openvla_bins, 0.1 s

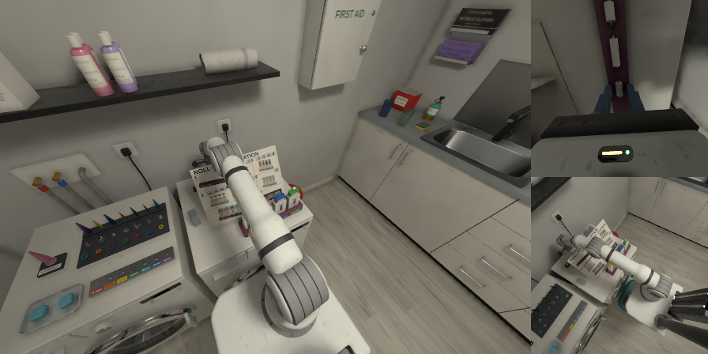R -293 10 1057, 0 70 72, -45 -64 62, 28. Base. Camera 787, 0 -70 -71

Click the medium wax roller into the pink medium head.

128 128 129 128 128 128 64 128 128 128
